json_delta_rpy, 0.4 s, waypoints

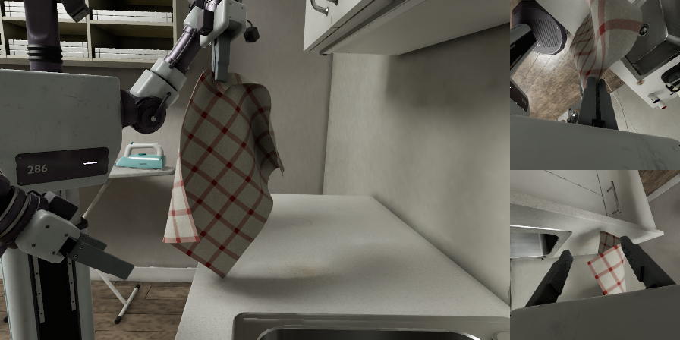R 439 -42 131, 0 76 -64, -100 1 0, 85. L 423 185 398, 18 -20 -96, 95 -23 22, 3. Camera 920 -232 376, -68 71 -21, 72 69 3

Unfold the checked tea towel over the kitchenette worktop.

{"right": {"position": {"x": -0.1, "y": 0.0, "z": 0.0}}, "left": {"position": {"x": -0.1, "y": -0.2, "z": 0.2}, "rotation": {"roll": 0.0, "pitch": -0.1, "yaw": 0.0}, "grip": 0.00}}
